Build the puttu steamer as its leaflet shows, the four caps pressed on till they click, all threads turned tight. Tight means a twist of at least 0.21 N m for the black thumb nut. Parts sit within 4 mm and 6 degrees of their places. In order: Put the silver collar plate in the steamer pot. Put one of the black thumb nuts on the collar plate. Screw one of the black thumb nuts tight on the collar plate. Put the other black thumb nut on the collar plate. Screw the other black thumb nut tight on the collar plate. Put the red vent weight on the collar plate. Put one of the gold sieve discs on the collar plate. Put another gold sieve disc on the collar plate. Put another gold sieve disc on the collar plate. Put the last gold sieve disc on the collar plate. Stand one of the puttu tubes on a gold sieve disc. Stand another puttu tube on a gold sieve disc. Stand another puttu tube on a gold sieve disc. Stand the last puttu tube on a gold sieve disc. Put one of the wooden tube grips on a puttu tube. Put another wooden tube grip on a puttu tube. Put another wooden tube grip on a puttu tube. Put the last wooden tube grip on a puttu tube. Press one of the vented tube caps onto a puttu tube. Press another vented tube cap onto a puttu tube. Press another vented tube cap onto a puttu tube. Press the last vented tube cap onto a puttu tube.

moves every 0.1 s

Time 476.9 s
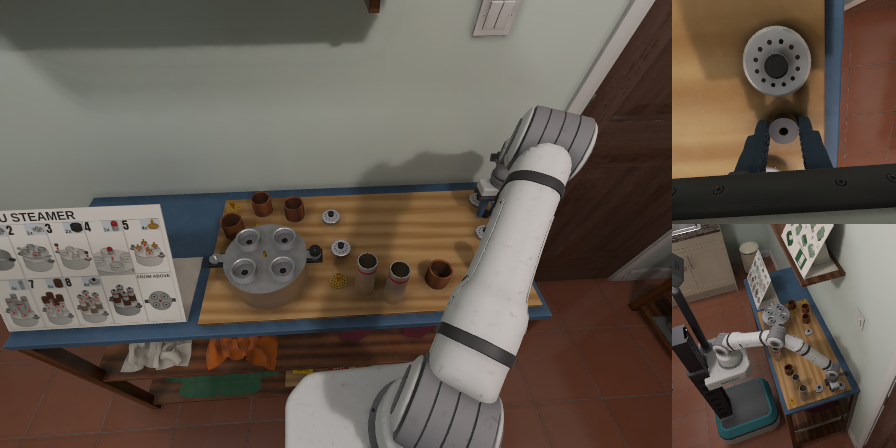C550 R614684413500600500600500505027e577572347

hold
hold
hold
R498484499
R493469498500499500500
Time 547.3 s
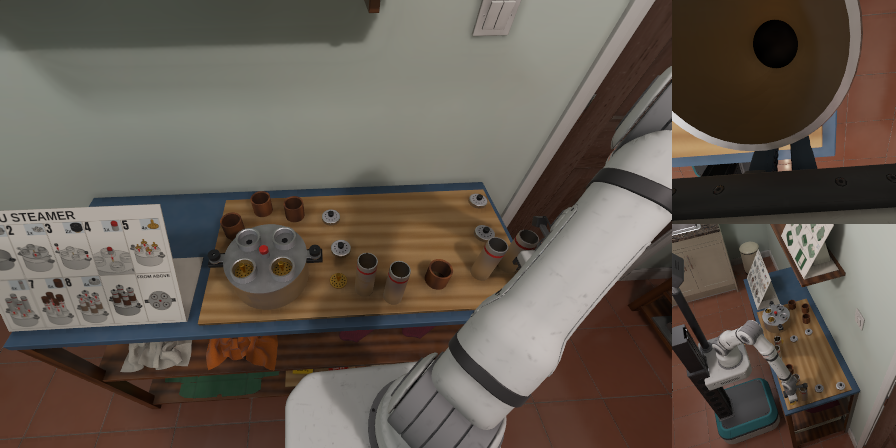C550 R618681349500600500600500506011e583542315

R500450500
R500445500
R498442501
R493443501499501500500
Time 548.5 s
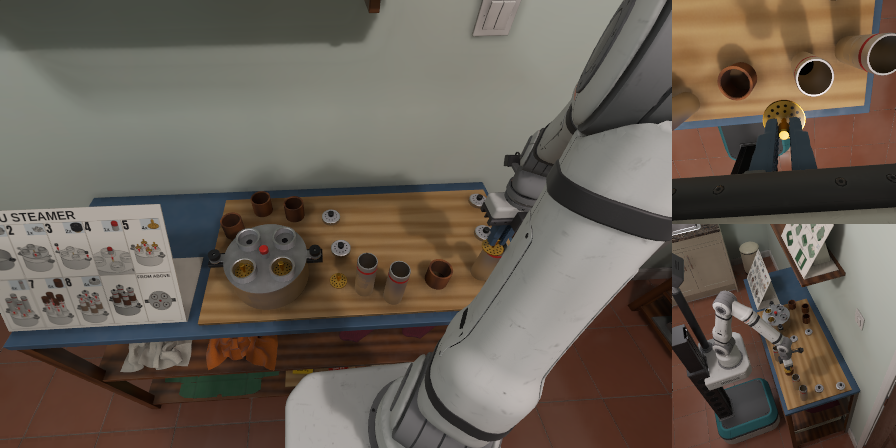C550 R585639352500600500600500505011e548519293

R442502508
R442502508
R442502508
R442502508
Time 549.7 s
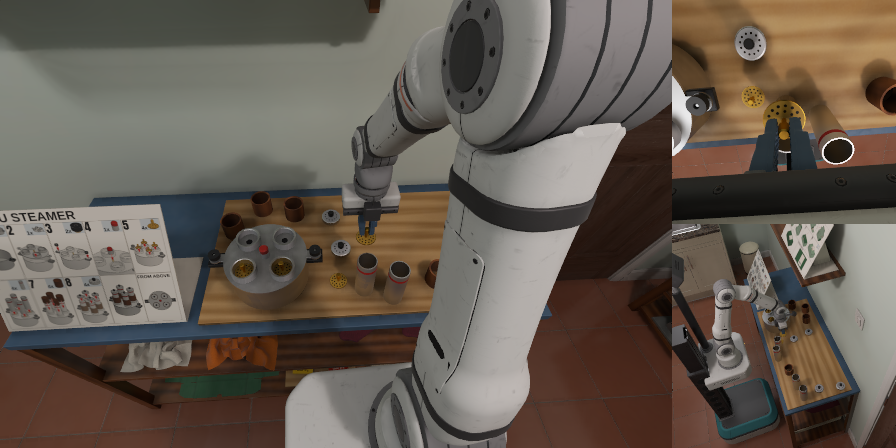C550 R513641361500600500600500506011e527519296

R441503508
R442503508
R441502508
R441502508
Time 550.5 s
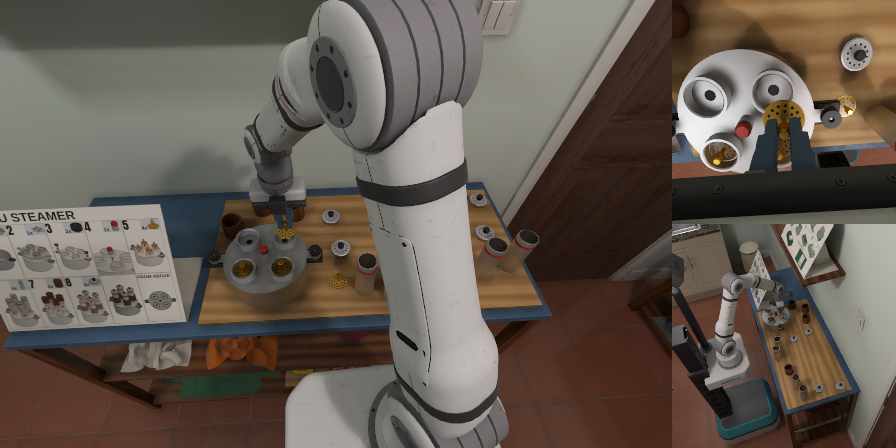C550 R466643366500600500600500506011e507527307

R443505508
R448508507
R463513504
R479515502
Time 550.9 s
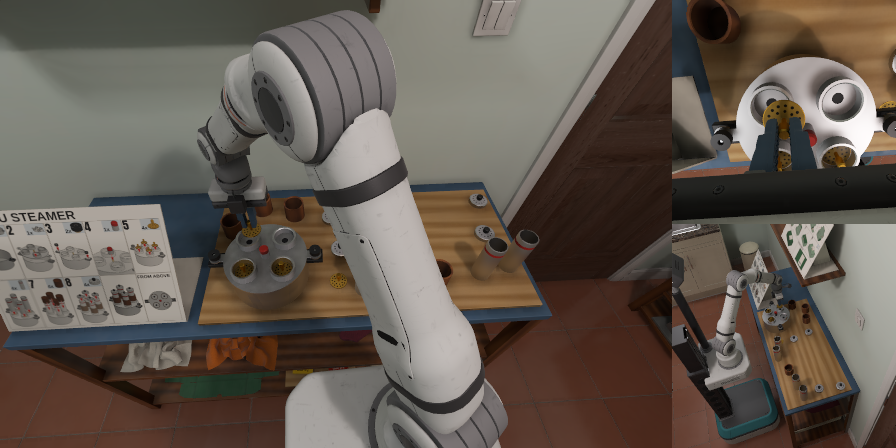C550 R446646369500600500600500506011e496534312

R492510501501501501500
hold
R500500500
hold
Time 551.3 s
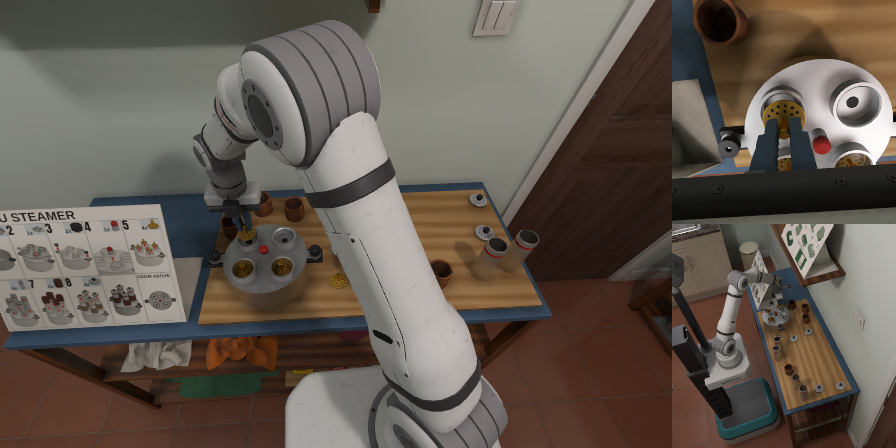C550 R444649369499600500600501505011e493535313

hold
R499503500
R499507499
R499509500
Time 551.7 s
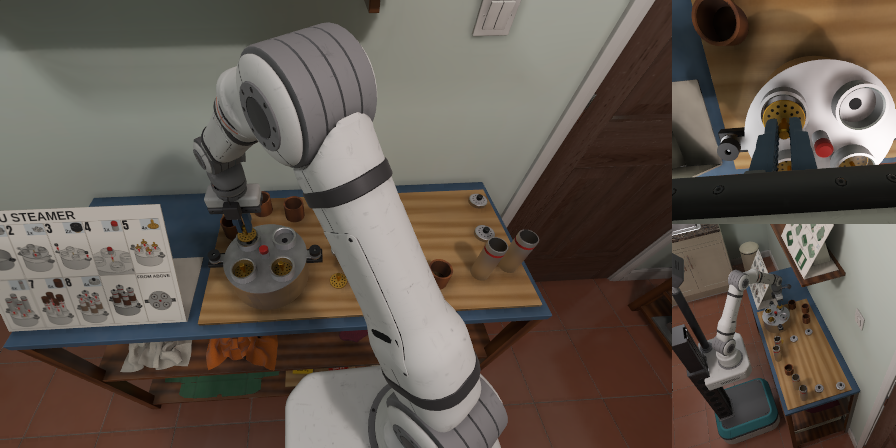C550 R444651369499600500600501505011e493536314

R499508500
R500508500
R500509499
R500511500
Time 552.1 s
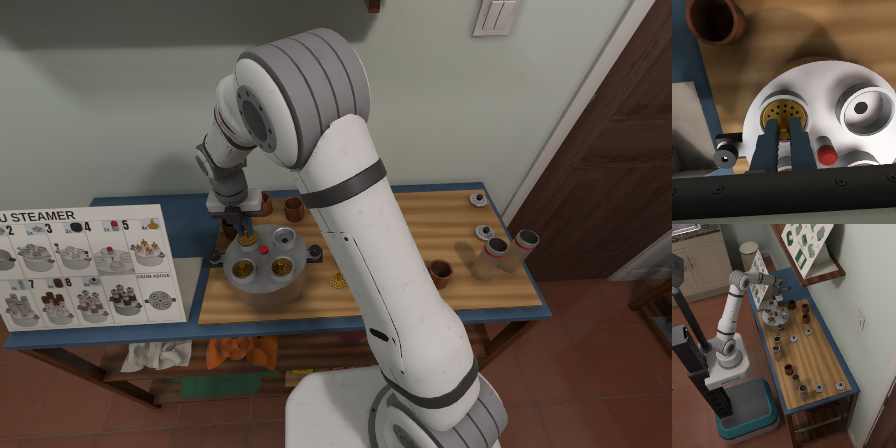C550 R444654369499600500600501505011e492537315

R500511500
R500509500
R500507500
hold
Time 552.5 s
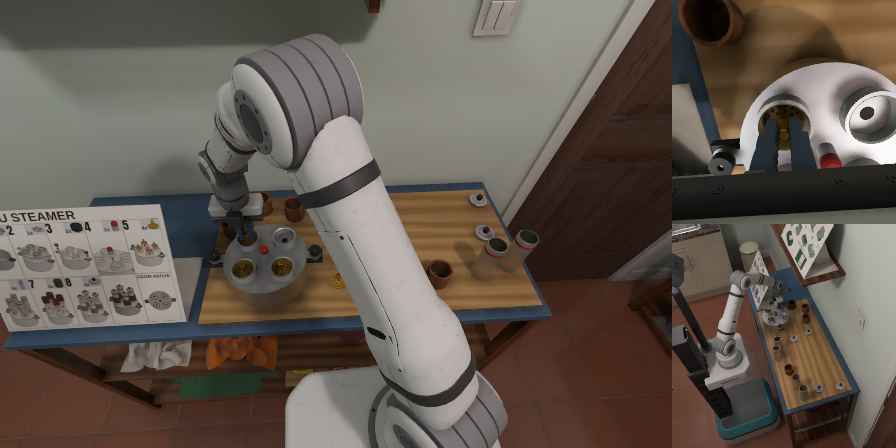C550 R443657370499600500600501505011e490539317

hold
R500502499500500500514
hold
hold
hold
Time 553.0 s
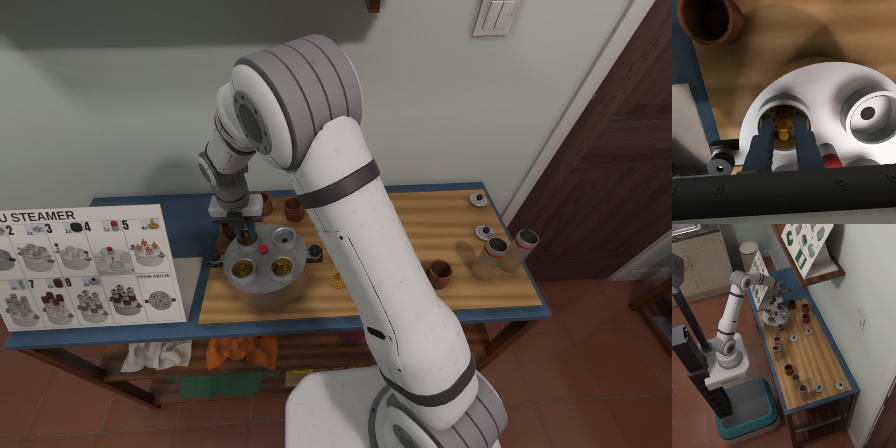C550 R443658369499600500600501505024e490539317

hold
hold
R503484500500496500500
R508469499500490500500
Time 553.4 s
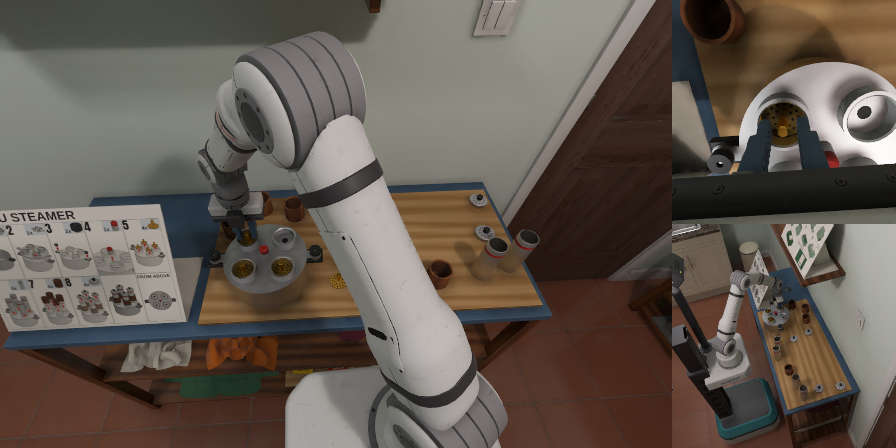C550 R444654369499600500600501509025e491538316

R521464495500480500500
R534472491500471500500
R542483489499466500500
R544490488499465500508
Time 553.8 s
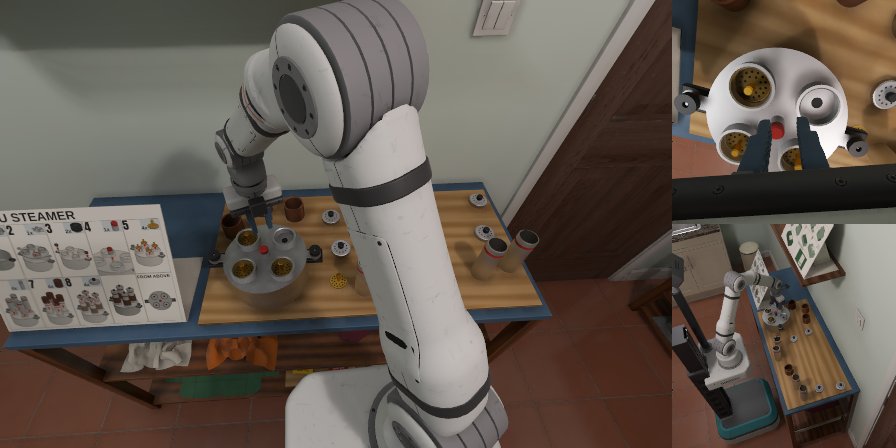C550 R458645366499600500588501547025e501530309

R543496489500465499500
R542499490500465499500
R541501489500465499500
R540501490500465499500
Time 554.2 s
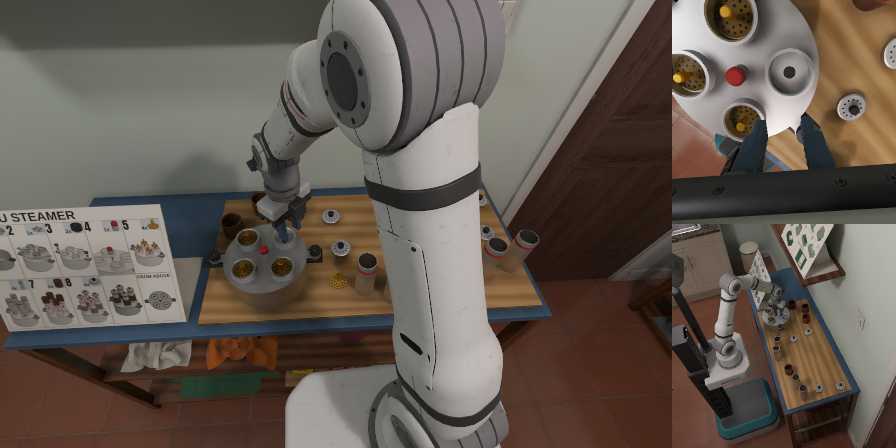C550 R474644361499600500556501583033e510524304

R540501489500465499500
R541503490500465499500
R540509490500465500500
R538516490500465500500
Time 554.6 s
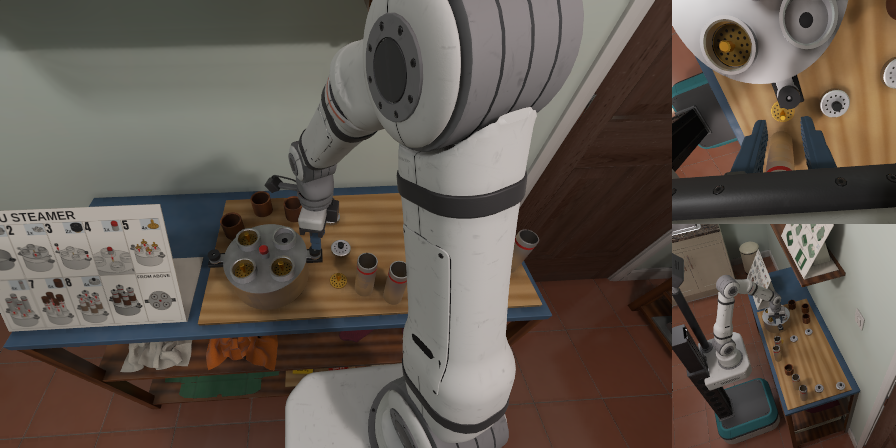C550 R489646358499600500517500599033e518521300

R532527491500465499500
R526537493500466499500
R516546496500471499500
R509548498500478500500
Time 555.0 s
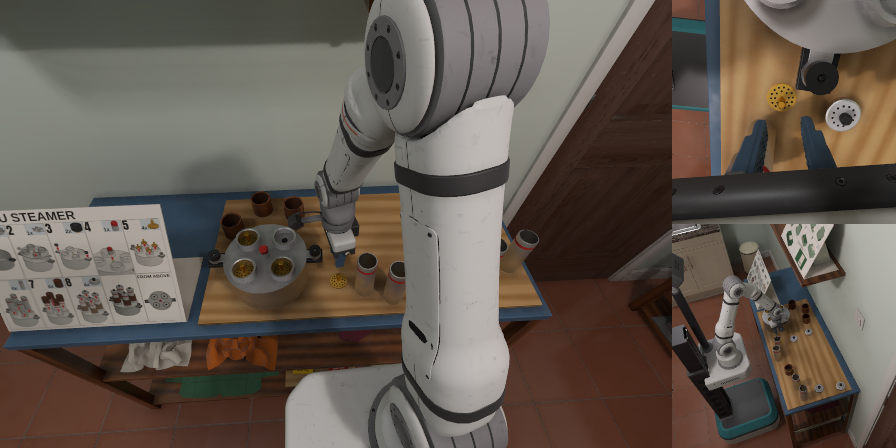C550 R500662355500600500468500595033e518524307

R503540499500487500500
R501529499
R500515499
hold
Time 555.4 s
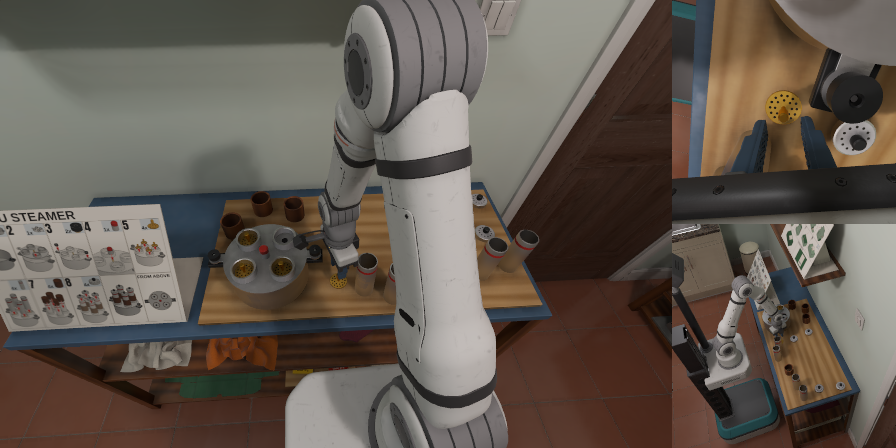C550 R500673355500600500461500592033e515530318

hold
hold
hold
R500506500
R500512500
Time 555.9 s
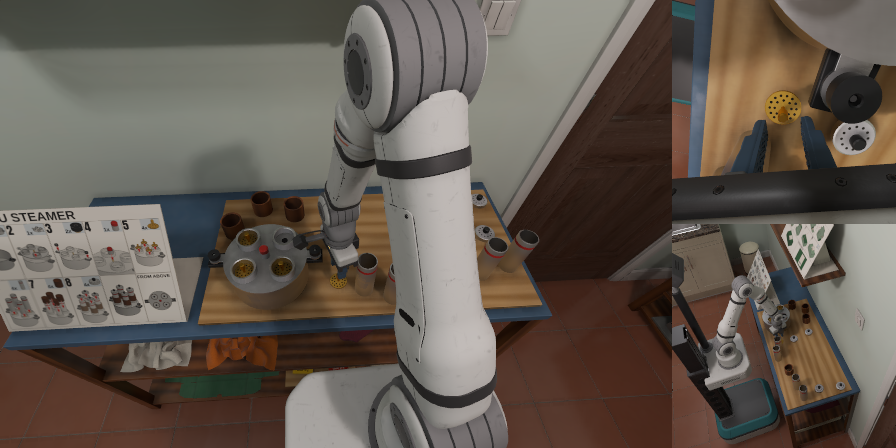C550 R500673355500600500461500592033e514531319

R500516500
R500516500
R501513500
R500510500
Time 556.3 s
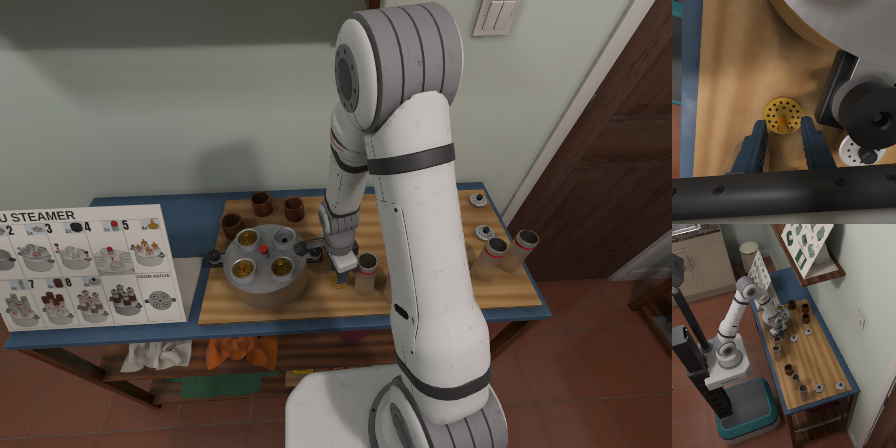C550 R500679355500600500461500592033e513535324

R500505500
hold
hold
R500500500500500500468
hold
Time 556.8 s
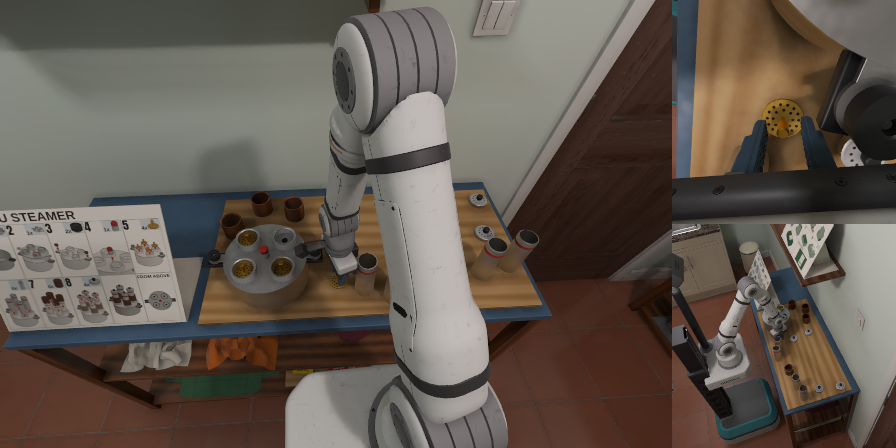C550 R500681355500600500461500592033e512535325

hold
hold
hold
hold
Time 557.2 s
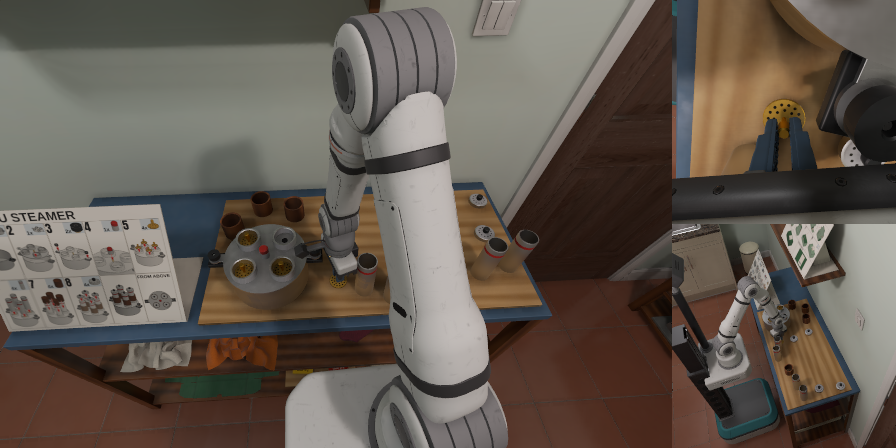C550 R500681355500600500461500592011e512536325

hold
hold
R500484500
R500467500
R501452499
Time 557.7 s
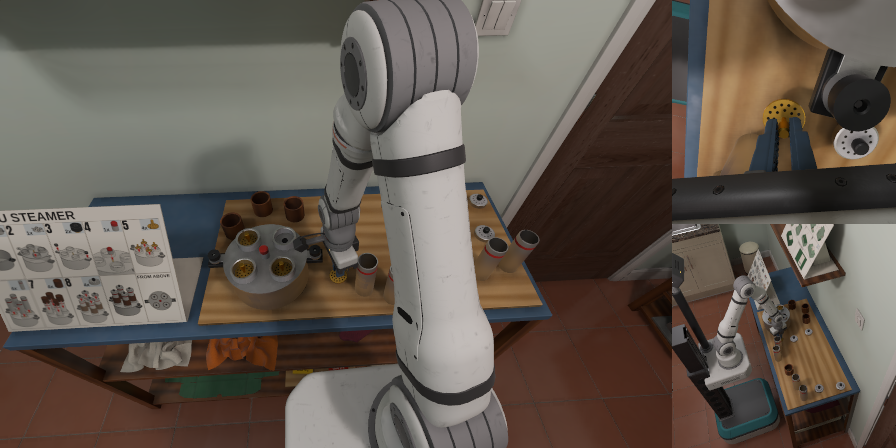C550 R500673355500600500461500592011e514532320

R501447499
R499444501500504500500
R496444502500510500500
R487450506500519500500
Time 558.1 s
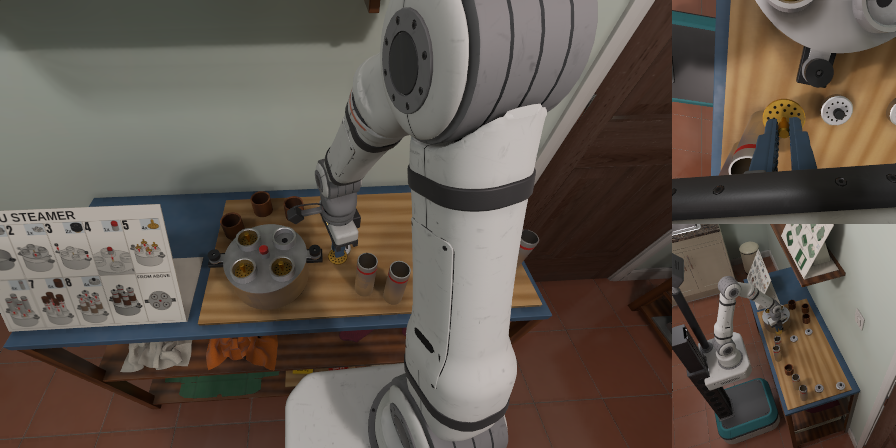C550 R499650355500600500469499595011e520522302

R477459511500528500500
R466473516499533500500
R460486519500534500500
R458498520500534500500
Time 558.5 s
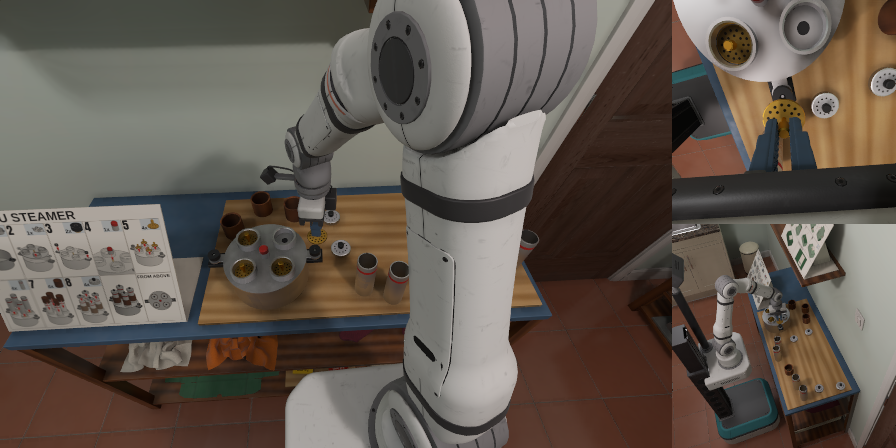C550 R486641361500600500514500599011e518521298

R457505520500534500500
R457510519500533501500
R459513518501530501500
R470516513501521501500
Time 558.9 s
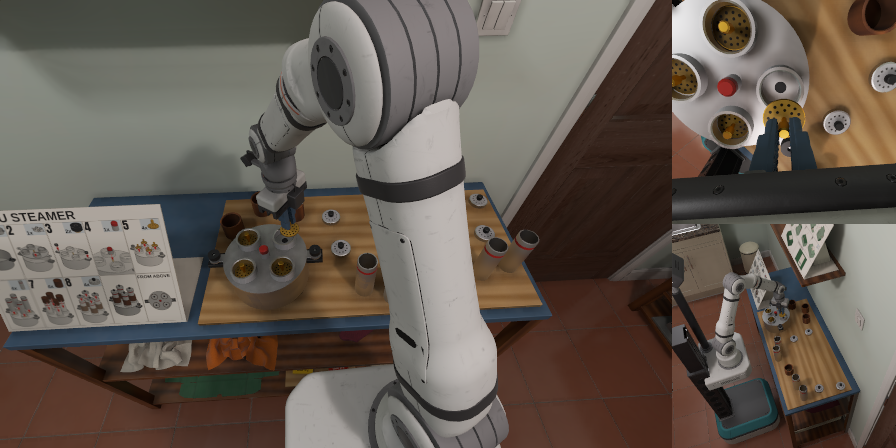C550 R469645369500600500554500584011e509527308

R482516508500512500500
R493511503500505500500
hold
hold
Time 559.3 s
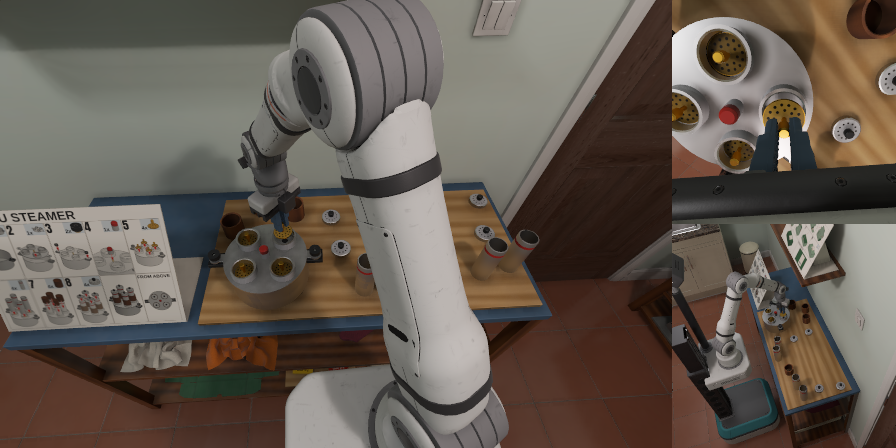C550 R466649370500600500560500580011e505530312

hold
hold
R500504500
R500507500
R500509500
